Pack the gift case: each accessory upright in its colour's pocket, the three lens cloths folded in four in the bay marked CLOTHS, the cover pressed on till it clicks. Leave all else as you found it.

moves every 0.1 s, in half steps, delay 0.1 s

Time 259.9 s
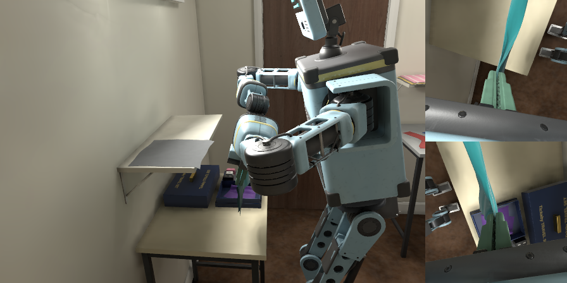C521 R516628533470595491406472519002e531563613 L508628480475595518595527487002e522571393

R480588496501502508500e499556486 L480586496503500506500
R478586500501500508500e501552488 L476584498503500508500
R466572503501500506500 L466572501501498508500
R456554506501502506500 L456554504501498506500
R451534509501502506500 L450532507501500506500
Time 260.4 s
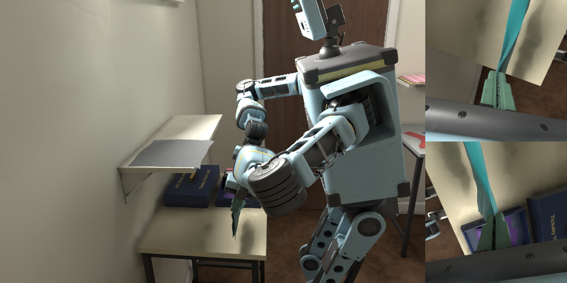C521 R509650532465593492408467520002e531576610 L501651479469593519594533488002e523580395

R451520509500500504500 L453520509500500504500e487502515
R453510509500500504500 L453510509500500504500e487496515
R455506509 L454506507e489498513
R457506508500500504500 L457506508502498502500e489500513
R459506508 L459506508502498504500
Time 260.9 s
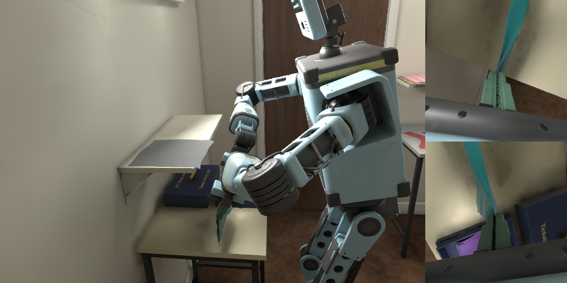C521 R497654534461592493409463520002e531576609 L489655481466592519592536488002e521581398

R462502506 L462502506
R468504505500502502500 L470504505
R478504504 L478502504
R488502503500500502500 L486500501500500502500
L494500501
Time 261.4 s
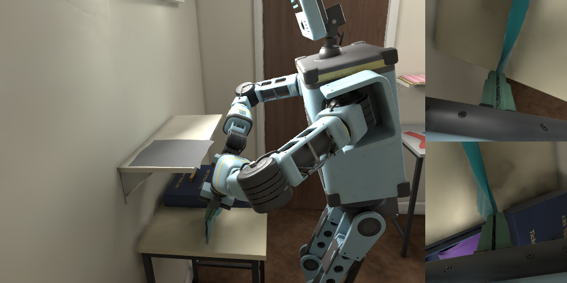C521 R488656536460591493410462521002e530577608 L480656483465591520592538489002e518581401

R498500500
hold
R500500500
hold
hold
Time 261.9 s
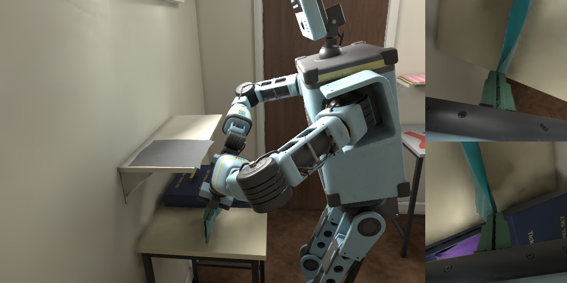C521 R487656536459591493410461520002e530577608 L479656483464591520592539489002e518581401

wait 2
R500502500 L500502500
R502506500 L500504500
R502510500 L502510500
R504514500 L504514500
R510518499 L510518499
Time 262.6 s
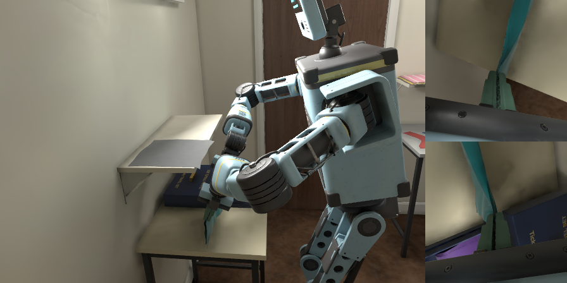C521 R487657536459591493410461520002e530578608 L479658483464591520592539489002e518582401

R516518496 L518518496
R526512495e500506498 L526514495
R534506495e500502500 L531508493
R538506494 L537506492
R535508492 L537508492
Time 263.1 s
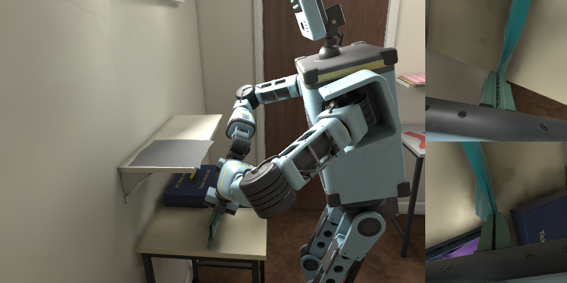C521 R494661535459591493410461520002e531580608 L486661482464591520592539489002e521585399

R536512494 L535512492
R536516494 L534516495
R532520495500500498500 L532518495500500498500e506506497
R530522495 L529522493
R528524495500500498500 L525524493
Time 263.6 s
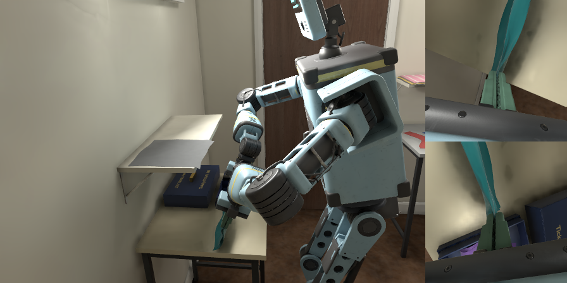C521 R502664533459591493410462520002e532584607 L495665480465591520592538489002e523587398

R528528495 L528528495498500498500
R525528493500500498500 L526528495
R526528495 L524528496500500498500
R526528495500500498500 L526530495
R526528495 L526528495500500498500
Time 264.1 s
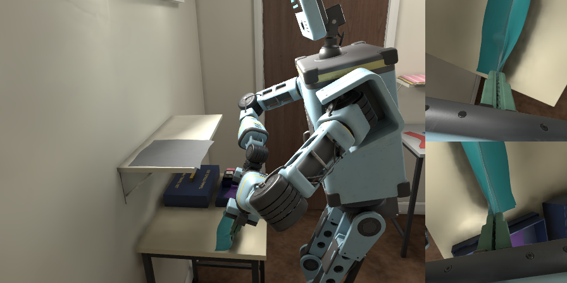C521 R511672532461592493409463521002e534592606 L503673479466592519593536489002e526592397

R524528496500500498500 L526528495
R524528498e503514492 L524528496500500498500
R522524498500500498500e501512492 L520524496500502498500
R518520496 L518520496
R516518496500498498500 L516518496500500498500
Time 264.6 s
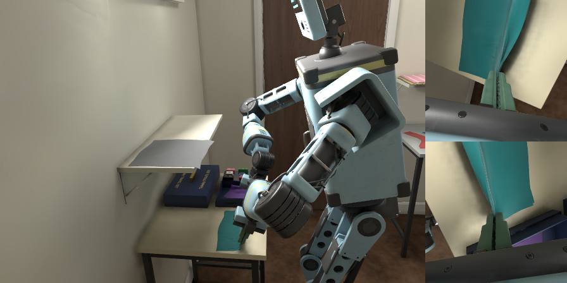C521 R517680531463593493409465521002e536596604 L509680478468593519593535488002e528596397

R512514499 L512514499
R508510499 L508508499
R506506499 L506504499
hold
L500502500
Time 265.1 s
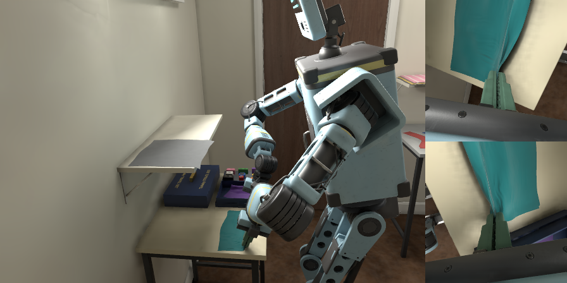C521 R519683530464593492408466520002e536598604 L512683478469593519593534488002e529597398

hold
hold
hold
R500500500500500500513 L500500500500500500512
hold
hold
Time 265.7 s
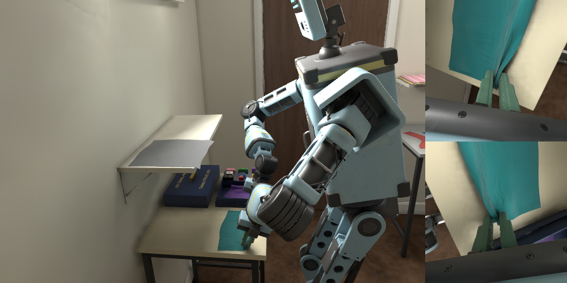C521 R520683530464593492408466520015e536598604 L512683478469593519593534488014e529597398

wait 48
R500498500
L500498498
hold
hold
R502500500500500498500 L502500502500500498500
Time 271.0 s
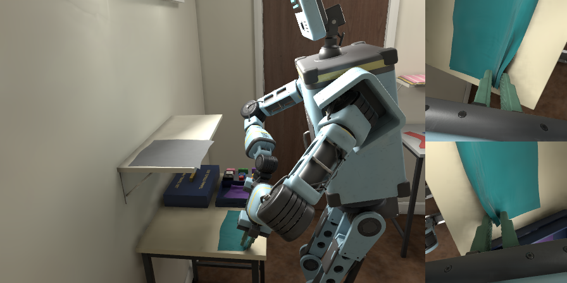C521 R520682530464593492408466520015e536598604 L512683477469593519593534488014e529597397

R504498500500500496500 L504500500500500496500
R506498499499500492500 L506498499497502494500
R508498499499500492500 L510498499497502492500
R510498499499498492500 L512498499499502490500
R512498497497498490500 L512498497499502490500e492486501
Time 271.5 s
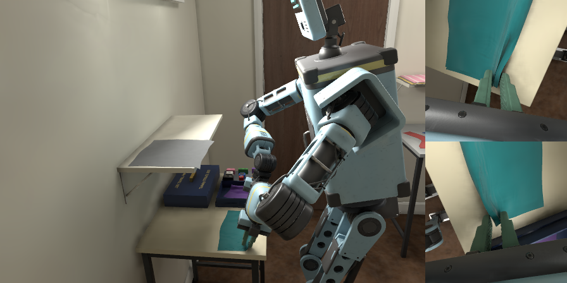C521 R521682530469595492406471520015e536597604 L513683477474595518595529487014e528596398

R512496497497500486500 L512496497497502488500
R512490497498500484504 L514490499496504484505
R504478498499506486500 L516480498496510484500
R494464497499514488509 L512468501494518484506
R488458497499520488500 L510464501492524485500
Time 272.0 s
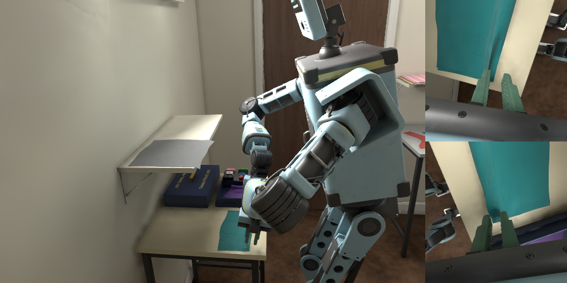C521 R523677529481598491404484525015e535593605 L517678477489598516597515478025e525591398

R483460496499524488500 L510464503493528487500
R479472494499528492500 L509474505491528493500
R479484492499530494510 L507486505490528497505
R481494492501530494500 L507494507488528501500
R483498492502530496500 L507498507488528503500
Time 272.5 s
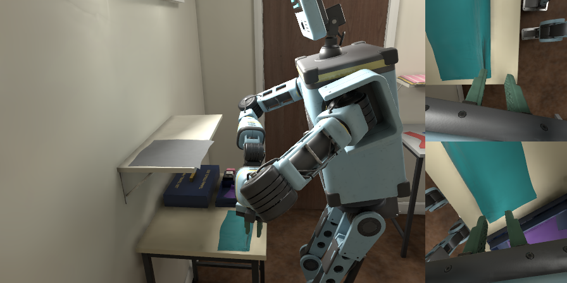C521 R518670528487599494413491549030e533592603 L520672478498600509588506453030e519586402

R483500494500530498500e494504484 L505498508490528503500e477494530
R481500494500528498504 L505498508490528503504
R481500492500528496500 L507498509490528505500
R481500492500530496500 L507498509490528505500
R483500492500530496500 L505498510493528507500
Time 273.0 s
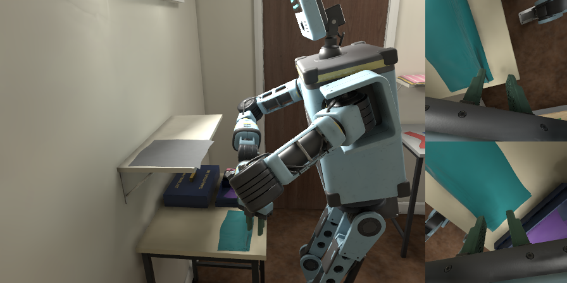C521 R514670526489599497428494569034e532593600 L521672480496600501574504433034e515585408

R483498492500530496505 L505498508493528507504
R483500492500530498500 L505500508493528507500
R481500492498530498500 L505498510493528507500
R481500494498530496500 L505498510493528507500
R481498492498530496504 L505498510493528509505
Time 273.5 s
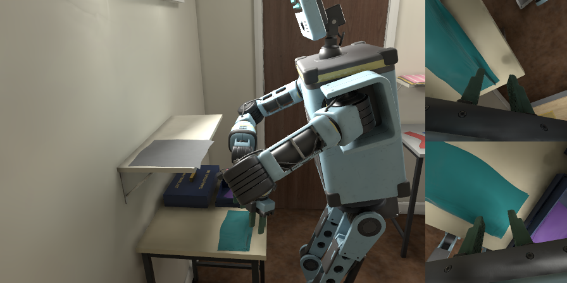C521 R508670523492600499453497588039e532596596 L523671483488599496550502414038e510585417

R483498490498530498500 L505498510493528509500
R483500492500528498500 L503498510493528509500e487494529
R483500492500528496500 L503498514495528509500e487492531
R482500486498530496504 L502500516495528509503
R484504480498528498500 L498502522497528506500
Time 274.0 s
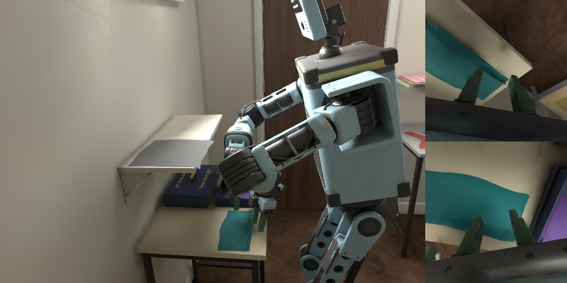C521 R503670520494600500480499598047e532598591 L524671486478597495525500403046e507584425

R485506473500526498500 L495504531498528504500
R485506467500526496500 L494506539500528502500
R486508465500526496500 L492508543500530502500
R488510465500522496500 L490510541500528502500
R489508467500520496503 L490510539500526500504
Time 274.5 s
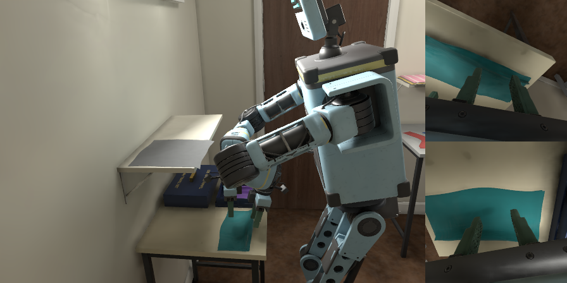C521 R500672513497600500502500600047e532600582 L522672496475597500500500400046e505584433

R489510471500518498500 L493510533500522500500
R492514477500514498500 L493512527500516502500
R494520484500508500500 L494520519500512500500
R497524492500506500500 L495526511
R498522498 L496522504500502500500
